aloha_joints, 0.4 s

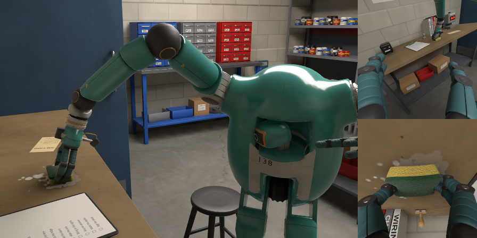R joints 139 41 131 103 85 40 23, 404 -625 22, 28 -27 -92, 70 71 0, 75, tips 0 -51 145, 12 41 147, -12 41 147. L joints 31 51 11 136 -77 54 -128, 398 114 187, 32 -94 -13, -92 -27 -29, 126, tips 0 75 145, 12 -74 147, -12 -74 147. Torso joints 439. Camera 1155 8 446, -91 -31 -27, -32 95 -1
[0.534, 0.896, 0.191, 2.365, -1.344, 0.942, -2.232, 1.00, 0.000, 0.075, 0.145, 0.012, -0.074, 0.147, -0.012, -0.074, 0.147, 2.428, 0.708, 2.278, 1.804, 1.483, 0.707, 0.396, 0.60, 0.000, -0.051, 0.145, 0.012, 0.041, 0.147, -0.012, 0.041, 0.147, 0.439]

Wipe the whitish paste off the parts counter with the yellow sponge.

[0.539, 0.899, 0.194, 2.367, -1.343, 0.941, -2.228, 1.00, 0.000, 0.075, 0.145, 0.012, -0.074, 0.147, -0.012, -0.074, 0.147, 2.426, 0.698, 2.300, 1.783, 1.480, 0.687, 0.428, 0.48, 0.000, -0.046, 0.146, 0.012, 0.038, 0.147, -0.012, 0.037, 0.147, 0.438]
